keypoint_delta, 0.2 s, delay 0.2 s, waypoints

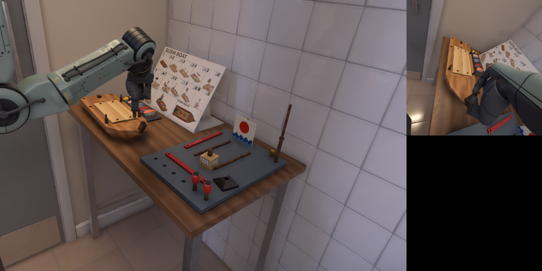R -189 374 864, 1 100 -1, -13 1 99, 1, tips 23 41 128, 25 67 131, 8 54 76, -13 51 68. Base. Camera 1372, 5 46 89, 100 -10 0

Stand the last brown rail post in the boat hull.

R421500569500500498496500506t500503498i500497498m500500500r500500500 B500500500
